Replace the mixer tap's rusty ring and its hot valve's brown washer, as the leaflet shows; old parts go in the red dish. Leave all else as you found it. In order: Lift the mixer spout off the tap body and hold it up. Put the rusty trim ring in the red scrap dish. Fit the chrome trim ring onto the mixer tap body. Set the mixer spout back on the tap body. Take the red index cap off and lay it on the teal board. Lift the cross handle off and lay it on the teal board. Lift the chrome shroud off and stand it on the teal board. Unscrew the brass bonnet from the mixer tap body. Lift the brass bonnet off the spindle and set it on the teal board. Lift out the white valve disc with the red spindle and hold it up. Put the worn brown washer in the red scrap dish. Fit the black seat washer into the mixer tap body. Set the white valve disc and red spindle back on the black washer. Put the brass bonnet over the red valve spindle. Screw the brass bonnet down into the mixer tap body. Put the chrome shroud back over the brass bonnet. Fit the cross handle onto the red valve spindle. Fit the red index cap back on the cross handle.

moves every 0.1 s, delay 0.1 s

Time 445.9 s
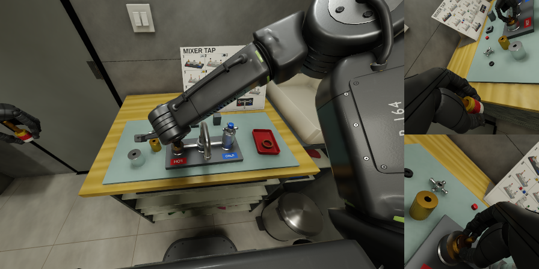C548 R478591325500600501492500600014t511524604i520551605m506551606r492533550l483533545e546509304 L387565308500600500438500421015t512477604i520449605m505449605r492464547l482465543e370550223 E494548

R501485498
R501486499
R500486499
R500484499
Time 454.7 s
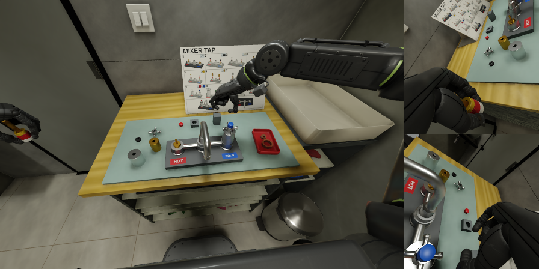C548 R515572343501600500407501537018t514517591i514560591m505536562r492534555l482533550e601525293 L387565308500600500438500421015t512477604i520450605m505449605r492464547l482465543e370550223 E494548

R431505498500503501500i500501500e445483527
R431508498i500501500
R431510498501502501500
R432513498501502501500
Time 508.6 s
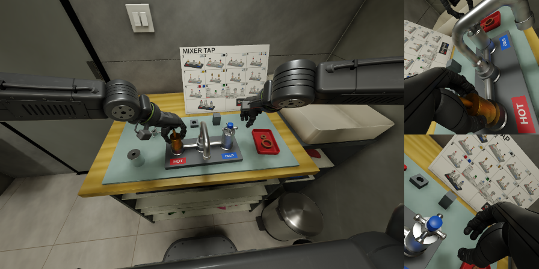C548 R536575333500600500491500600020t513523605i520556605m505556605r492534555l482533550e608519280 L477586324498600499414498449028t513481604i520440605m505440605r492466552l483467548e394522278 E494548

L500499500500573498500i499508499r500500498l500500498
L500499499499575498500
L500499499499567497500t499493498i499504499m500504499e531527533
L500499499499548498500t500499500i500501500m500501500r500500501l500500501
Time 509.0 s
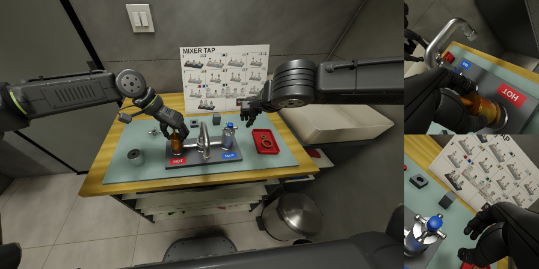C548 R536575333500600500491500600020t513523605i520556605m505556605r492534555l482533550e608519280 L477586325498600501403498525028t514481604i520440606m505440605r492466550l483467545e396536286 E494548

L500499499499528499500t500501500i500499500m500499500
Lt500501500i500499500m500498500
Lt499502500i500498500m500498500
Lt499503500i500497500m500497500
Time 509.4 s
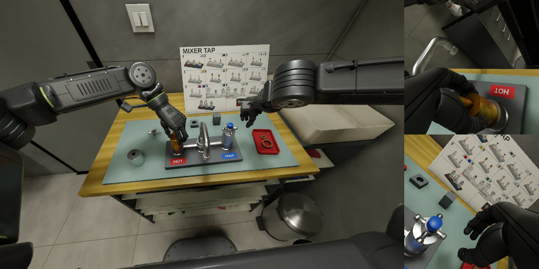C548 R536575333500600500491500600020t513523605i520556605m505556605r492534555l482533550e608519280 L477586325500600500417500556032t515483604i520438605m505438605r492467551l482467546e403540292 E494548

Lt499504500i500496500m500496500
Li500498500r500500501l500500501
Lr500500502
L500499499500497500500t499501500i499500500l500500501
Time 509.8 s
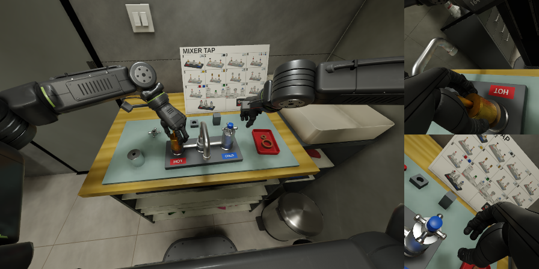C548 R536575333500600500491500600020t513523605i520556605m505556605r492534555l482533550e608519280 L477586324500600500417500556039t514486604i521435606m505434605r492467552l482467547e403540292 E494548

L500499499500492500500t499501500l500500501
L500500499500474500500r500500502l500500501e484495487
L499500498500454500500l500500501
L499500499501437500500l500500502e469478468
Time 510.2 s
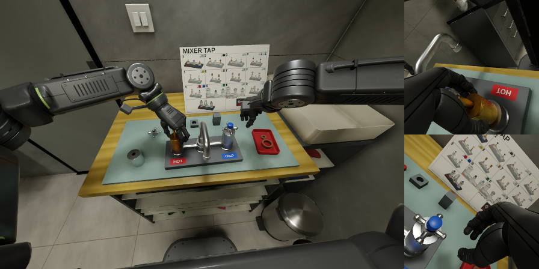C548 R536575333500600500491500600020t513523605i520556605m505556605r492534555l482533550e608519280 L477586325499600500410499543040t513487605i520435605m505434605r492467554l482467548e402540291 E494548

L499499498501429499500r499500501
L500498498501430498500e486457470
L501497498501433498500
L501498497501436498500
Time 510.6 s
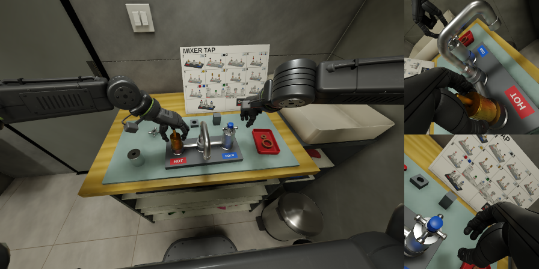C548 R537574333500600500491500600020t513523605i520556605m505556605r492534555l482533550e608519280 L477586325498600500405498469040t513487605i520435605m505434605r491467555l482467550e393531281 E494548

L501498497500437498500e515468496
L501498498501435498500
L501498500501431499500
L500498502502434499500t500496500i500504500m500504500
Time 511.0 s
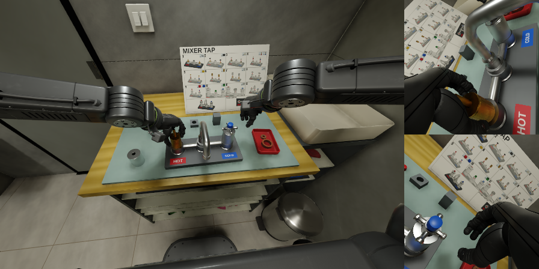C548 R536574333500600500491500600020t513523605i520556605m505556605r492534555l482533550e608519280 L477586324499600498448498415040t513487605i520435605m505434605r491467555l482467550e397518278 E494548

L501497501503450500500t500495500i500505500m500505500
L501498500502470500500i500505500m500505500
L500499499501488500500t499495500i500505500m500505500
L499500499500506500500i500506500m500505500e496500498
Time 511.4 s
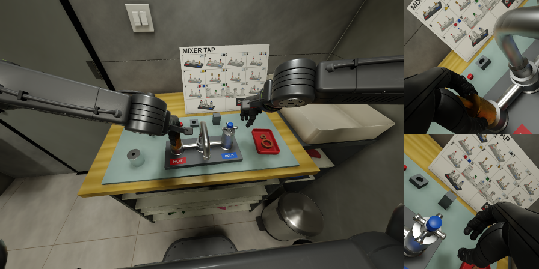C548 R536574333500600500491500600020t513523605i520556605m505556605r492534555l482533550e608519280 L477585324500600500498500400032t513483605i520439606m505438605r491467555l482467550e406514284 E494548

L499500499500530500500t500499500i500501500m500501500
L499500499500551500500t501493499i500503499m500503499l500500499
L499500498500564500500t501487497i499506498m500505498r500500498l501500498e464518479
L498500499500568500500t501485496i499508498m500507497
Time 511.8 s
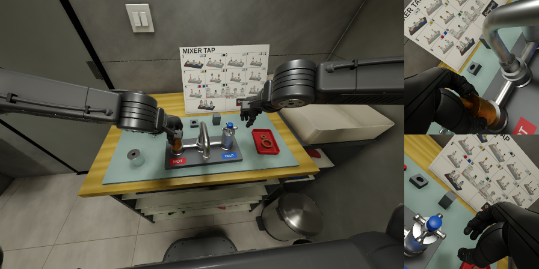C548 R536575333500600500491500600020t513523605i520556605m505556605r492534555l482533550e608519280 L477586324499600499466499406030t513482605i520440606m505440606r491467555l482467550e402516282 E494548

L499499500501568499500m500508497r500500497l501499498e475533494
L500499500501567498500t500488497i499509498l501500498
L499499501501568497500r500500498
L499499500500571497500i499508498m500507498r500500498l500500498
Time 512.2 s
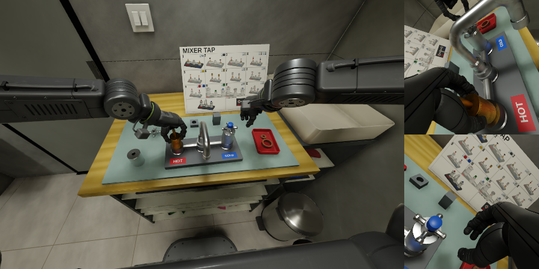C548 R536574333500600500491500600020t513523605i520556605m505556605r492534555l482533550e608519280 L477586324498600499411498454028t513481604i520440605m505440605r491467552l483467547e394524279 E494548

L500499500499573498500e518538530
L500499499499574498500t499489497i499507498m500506498r500500498e531528535
L500499499499561498500t500495499i499503499m500503499r500500499
L500499499499542498500t500501500i500499500m500499500r500500501l501500501
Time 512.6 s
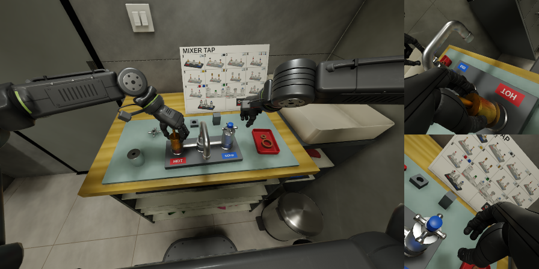C548 R536574333500600500491500600020t513523605i520556605m505556605r492534555l482533550e608519280 L477586325498600500405498531028t514481604i520440605m505440605r492467550l482467545e397537287 E494548

L500498499500520499500t500501500
L500499499500504500500t499502500i500498500m500498500e504500503
L500499498500481500500t499502500i500498500m500498500e490493491
L500499499500458500500t499504500i500496500m500496500
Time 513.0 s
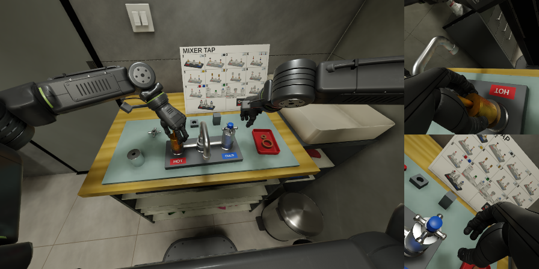C548 R536574333500600500491500600020t513523605i520556605m505556605r492534555l482533550e608519280 L477586324500600500415500553033t514483604i520438605m505438605r492467551l483467546e402540292 E494548

L499499499500439500500m500497500e471478470
L499499499500430500500r500500501l500500501
L499498498501429499500r500500502
L501498498501433498500t499501500r500499503l500500503
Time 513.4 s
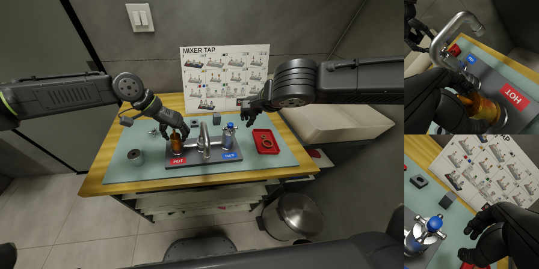C548 R537574333500600500491500600020t513523605i520556605m505556605r492534555l482533550e608519280 L477586325498600500400498491039t514486604i520435605m505435605r492467552l482467547e395534284 E494548

L501498497501436498500l500501502
L501499497500437498500m501499500r500500502l500500501e514464494
L501499498501435498500r500500501l500500501
L501498500502432499500r500500501
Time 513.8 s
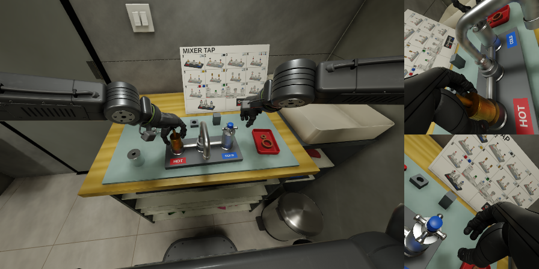C548 R536574333500600500491500600020t513523605i520556605m505556605r492534555l482533550e608519280 L477586324498600498431498428040t513487604i520434605m505434605r492466555l482467549e395520278 E494548

L501497501502432499500t500497500i500503500m500503500
L501497501503446499500t500495500i500505500m500505500
L501498500502465500500
Lt500496500i500505500m500505500
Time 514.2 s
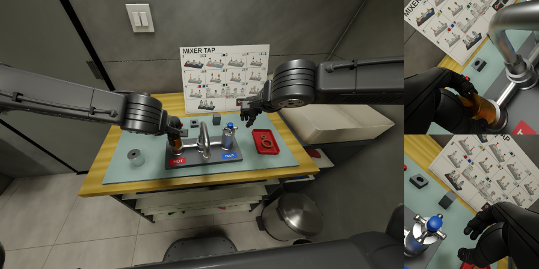C548 R536575333500600500491500600020t513523605i520556605m505556605r492534555l482533550e608519280 L477586324500600499491500400034t513484604i520438605m506437605r492466555l482467550e405515283 E494548

Lt500496500i500505500m500505500
L499499499500497500500t500501500i500505500m499500500
L499499499500499500500t500497499i499501499m500502499
Lt501491498i499503499m500504498r500500498l500500499
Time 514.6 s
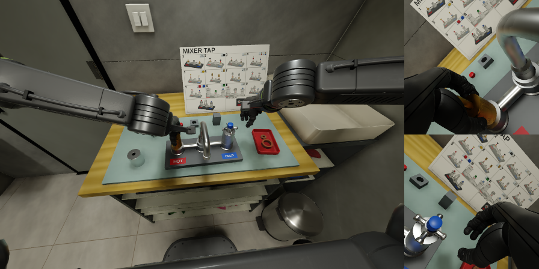C548 R536575333500600500491500600020t513523605i520556605m505556605r492534555l482533550e608519280 L477586324500600500502500400031t513484605i521441606m505439605r492466555l482467550e408514285 E494548

Lt501489498i499504499l501500498
L499499499500508500500t501488498i499505499m500505499r500500497e495500496
L499499499500521500500t501484496i499508498m499508498l501500498
L499499499500534500500t502481495i499510497m499509497r500500498l500500498
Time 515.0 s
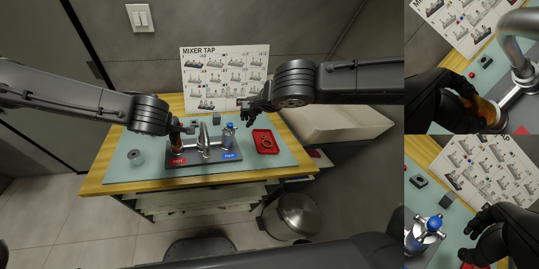C548 R536575333500600500491500600020t513523605i520556605m505556605r492534555l482533550e608519280 L477586324500600500498500400029t513482604i520441605m505440605r492466553l483467548e408514285 E494548

L499500499500542500500t501479494i499511497m500510497r500500498l500500498
L499500499500545499500t501478493m500510496r500500498l500500498e473513484
L499499499501546499500t501475492i498512497m500512496r500500498
L499499499501546499500t502473490i498514496m500513495r500500498l500499498
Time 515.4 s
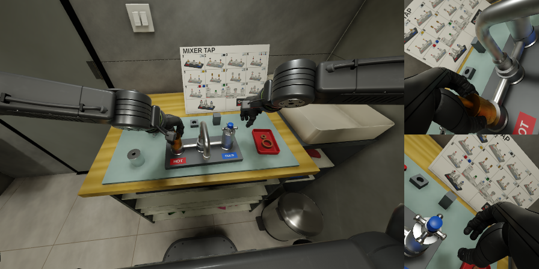C548 R536574333500600500491500600020t513523605i520556605m505556605r492534555l482533550e608519280 L477586324499600499455499411027t513481604i521441605m505440605r492466551l482467546e400517280 E494548

L499499500501547499500t502473491r500500498
L500499500500546499500r500499498
L500499500500546499500l500499499
L500499500500546499500
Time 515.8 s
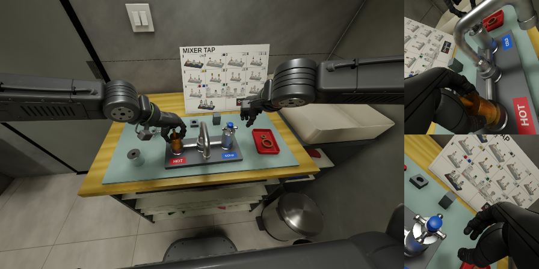C548 R536574333500600500491500600020t513523605i520556605m505556605r492534555l482533550e608519280 L477586324499600500417499445027t513480604i521441605m505440605r492466548l482466544e394522278 E494548

L500500499500547499500
L500500499500547499500r499499499l500499499e507530519
L500500499500547499500
L500499499500547499500
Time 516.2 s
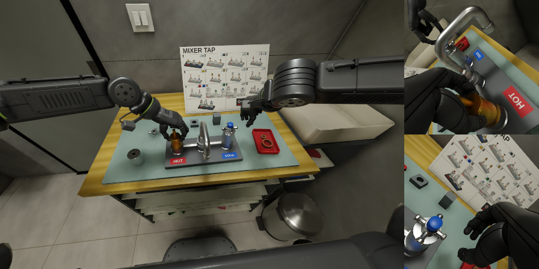C548 R536574333500600500491500600020t513523605i520556605m505556605r492534555l482533550e608519280 L477586325499600500400499493027t514480604i521441605m505440605r492465548l482465543e393532282 E494548

L500499499499547499500
L500500499499547500500e527513525
L500500499499547500500e531503524
L500499499500539500500e529496520
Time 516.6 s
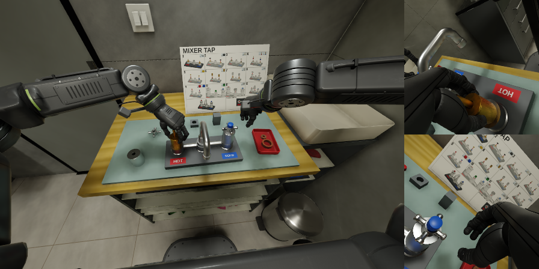C548 R536574333500600500491500600020t513523605i520556605m505556605r492534555l482533550e608519280 L477586325500600500410500543027t514480604i521441605m505440605r491465547l482464543e399539289 E494548

L500499499500526500500
hold
Lt500474491m500513496r500499500
hold
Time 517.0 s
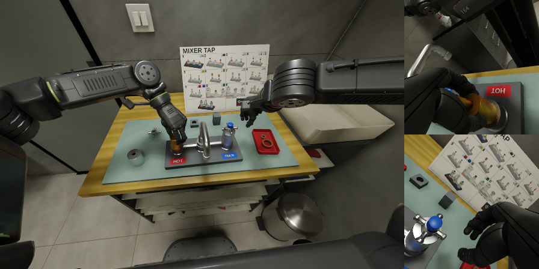C548 R536574333500600500491500600020t513523605i520556605m505556605r492534555l482533550e608519280 L477586325500600500426500567027t514480604i521441605m505440605r491465547l482464543e406538294 E494548

hold
Lt501480494i498511497m500510497e502495500
L500500499500499500500t500493499i499504499m500504499
Lt501501500i500499500m499500500e503491500
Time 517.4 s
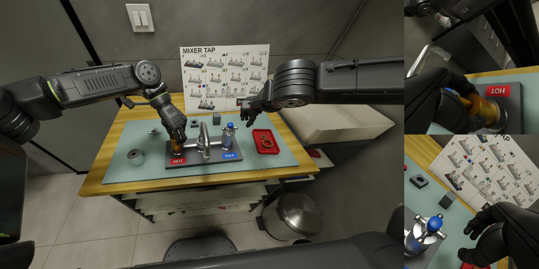C548 R536574333500600500491500600020t513523605i520556605m505556605r492534555l482533550e608519280 L477586325500600500426500567027t513480604i521441605m506440605r491464547l482464543e406537294 E494548

L500500499500499500500t501501500i500499500m500499500
L500500499500497500500t500501500i500498500m500498500
L500500499500492500500t500502500i500498500m500498500
L500500499500475500500t500506500i500494500m500495500r500501501l500501501
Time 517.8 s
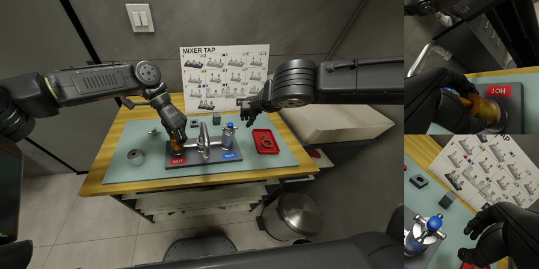C548 R536574333500600500491500600020t513523605i520556605m505556605r492534555l482533550e608519280 L477586325500600500424500565032t513483604i522439605m506438605r491464547l482464543e406535293 E494548

L499499499500457500500t500506500i499495500l501502502
L499499498500443500500t500504500i499497500m500498500r500503503l501503504
R499499498 L499499498500436500500t500501500r500501505l500501504e472476468
L500499498500434499500i499500500r500500504l500501503
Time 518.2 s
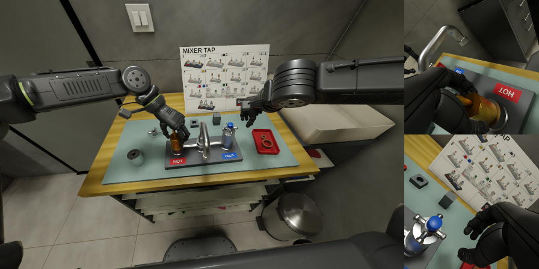C548 R536574333500600500491500600020t513523605i520556605m505556605r492534555l482533550e608519280 L477586325499600500403499525042t513488604i521434605m505434605r491466550l482467545e400533288 E494548

L500498499501435499500t500499500r500500503l500500502e496447470
L501498498501440498500
L501497498501446498500r500500502l501500501
L500498497500450498500r500500502l501500501e536440484
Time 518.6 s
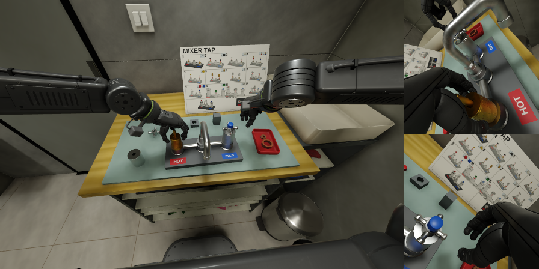C548 R536574333500600500491500600020t513523605i520556605m505556605r492534555l482533550e608519280 L477586325498600500410499456041t513487604i520434605m505434605r492466553l482467548e397519279 E494548

L500499497500451499500l500500501e524468494
L500499498500450499500l500500501e508499506
L500498501501446499500r500500501l500500501e504515517
L500498502502441499500m500501500
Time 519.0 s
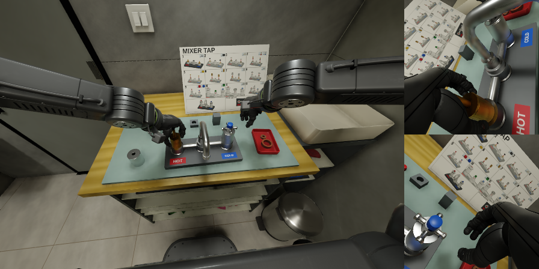C548 R536574333500600500491500600020t513523605i520556605m505556605r492534555l482533550e608519280 L477587324499600498446498416041t513487604i520434605m505434605r492466555l482467549e404506276 E494548

L500497502502447499500t500495500i500505500m500505500
L501498500502462500500
L501498499501479500500m500505500
Lt500496500i500504500m500505500
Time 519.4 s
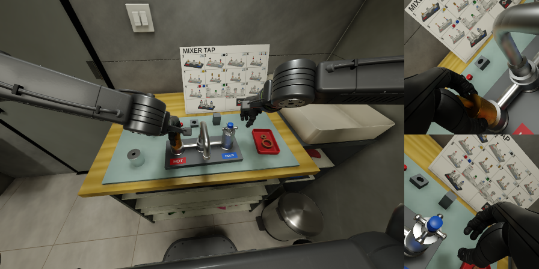C548 R536574333500600500491500600020t513523605i520556605m505556605r492534555l482533550e608519280 L477586325500600500496500400033t513484604i520438605m505439605r492466556l482467550e410507281 E494548

Lt500501500i500504500m500505500
L499500499500499500500i500504500m500500499
Lt501493499i500502500m500504499
Lt502480496i499507499m499508497r500500498l500500498
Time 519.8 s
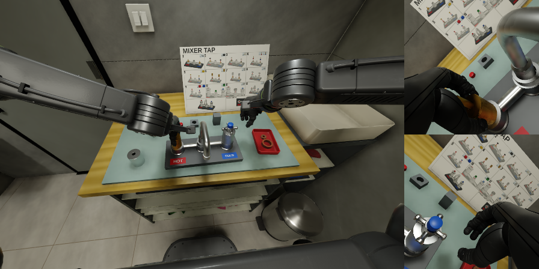C548 R536574333500600500491500600020t513523605i520556605m505556605r492534555l482533550e608519280 L477586325500600500501500400032t512485604i520441605m506440605r492466556l482467550e412507282 E494548

L499500498500503500500t502477494i499509497m499511496l501500498
L499500499500515500500t502480494i499510497r500500497
L499500499500529500500t502479494i499512497m500513496l501499498
L499500499500540500500t502478494r500500498e471512487
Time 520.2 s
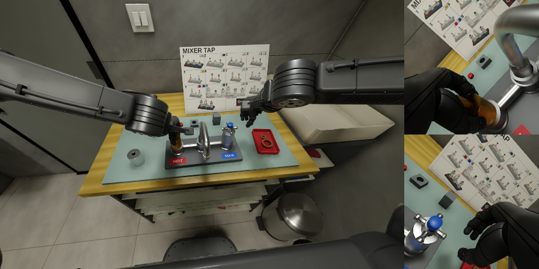C548 R536574333500600500491500600020t513523605i520556605m505556605r492534555l482533550e608519280 L477586324500600500493500400028t512481604i520441605m505441605r492466553l483467548e411507282 E494548

L499499499500545500500i498512497r500500498l500500498
L500500499500546500500t502476493i498513497r500500498l500500498e470521490
L500500499500546499500t502473491i498515496m499515495r500500498
L499500499500546499500t503471490i498516495m499516494r500500498l500500498
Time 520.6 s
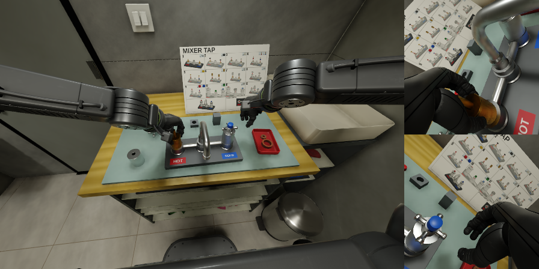C548 R536574333500600500491500600020t513523605i520556605m505556605r492534555l482533550e608519280 L477586324499600499448499415028t512481604i520441605m505441605r492466551l482467545e402511278 E494548

L499500499501546499500r500500498l500499498
L499500499501546499500r500499498
L499500499500547499500t502471490
L499500499500547499500
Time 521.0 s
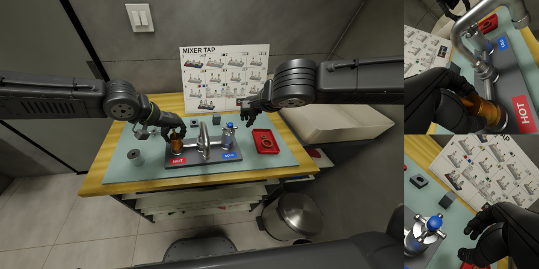C548 R536574333500600500491500600020t513523605i520556605m505556605r492534555l482533550e608519280 L477586325499600500413499451027t513481604i520441605m504442605r492466548l482466543e395520278 E494548

L499500499499547499500
L499500499499547499500t500471489m501514494r500499499l500499499e509530521
L500500498499547499500
L500500498499547499500t496472490
